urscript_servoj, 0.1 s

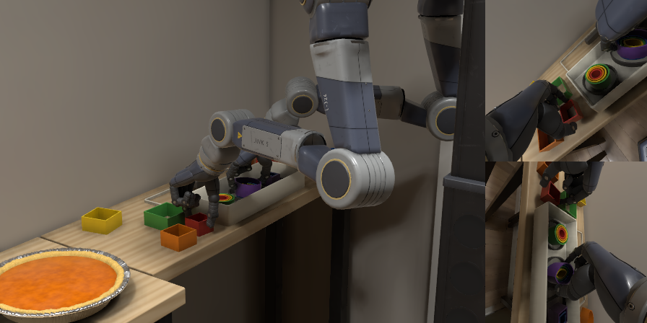R joints -36 -1 -1 96 -15 -58 -19, 417 -23 45, 28 -34 -90, 64 76 -9, 31, tips 15 15 124, 15 77 125, 7 45 63, -10 42 56, -22 41 51. L joints -46 -18 33 104 5 -53 8, 398 169 31, 0 0 -100, -99 15 0, 30, tips 14 -15 124, 15 -78 125, 7 -44 74, -10 -40 66, -21 -39 59. Torso joints 744. Base. Camera -519 1290 611, 56 -77 -31, -81 -58 -1
servoj([-0.6197, -0.0253, -0.0233, 1.6722, -0.2598, -1.0036, -0.3289]) # right
rq_move(172) # right
set_thumb([0.015, 0.015, 0.124]) # right
set_index([0.015, 0.077, 0.125]) # right
set_middle([0.007, 0.045, 0.063]) # right
set_ring([-0.010, 0.042, 0.056]) # right
set_little([-0.022, 0.041, 0.051]) # right
servoj([-0.8108, -0.3105, 0.5709, 1.8191, 0.0845, -0.9166, 0.1432]) # left
rq_move(174) # left
set_thumb([0.014, -0.015, 0.124]) # left
set_index([0.015, -0.078, 0.125]) # left
set_middle([0.007, -0.044, 0.074]) # left
set_ring([-0.010, -0.040, 0.066]) # left
set_little([-0.021, -0.039, 0.059]) # left
set_torso([0.744])
set_base([0.000, 0.000, 0.0000])

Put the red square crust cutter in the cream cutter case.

servoj([-0.6177, -0.0316, -0.0229, 1.6492, -0.2620, -0.9734, -0.3191]) # right
rq_move(213) # right
set_thumb([0.015, 0.026, 0.123]) # right
set_index([0.016, 0.064, 0.123]) # right
set_middle([0.007, 0.044, 0.063]) # right
set_ring([-0.011, 0.042, 0.056]) # right
set_little([-0.021, 0.040, 0.052]) # right
servoj([-0.8097, -0.3118, 0.5652, 1.8083, 0.0807, -0.9037, 0.1479]) # left
set_base([0.000, 0.000, -0.0001])
